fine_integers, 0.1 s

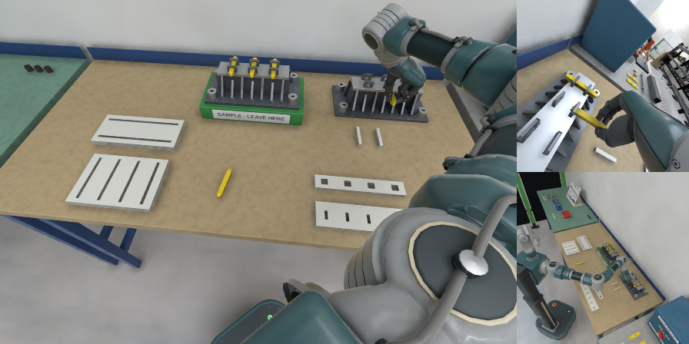R 348 -688 93, 0 -4 -100, -65 -76 3, 6, tips 14 36 124, 23 58 125, 6 58 125, -10 43 55, -22 42 51. Base. Head -35 56. Camera 110 -47 545, 46 -32 -83, -57 -82 0
34783,-68821,9306,29115,-10754,152,649,1431,3606,12425,2299,5760,12515,596,5751,12488,-1013,4343,5545,-2207,4216,5057,0,0,0,-6104,9765

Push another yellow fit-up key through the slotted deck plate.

35237,-69188,9307,29080,-10740,349,0,1531,5607,11625,2199,4660,12015,585,4590,11926,-1027,4371,5529,-2169,4215,5052,-4,-3,0,-6094,9771
